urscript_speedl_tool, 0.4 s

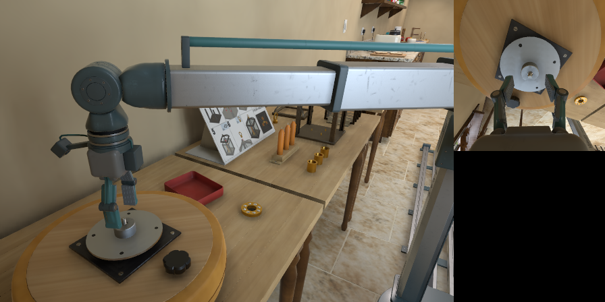R -192 325 449, 1 100 -1, 11 1 99, 60. Base. Camera 1270, 0 41 91, 100 0 0

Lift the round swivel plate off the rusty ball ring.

speedl(in_tool([0.000, 0.000, 0.002, 0.00, 0.00, 0.00]), a=5)
rq_move(96)
set_base([0.000, 0.000, 0.000])
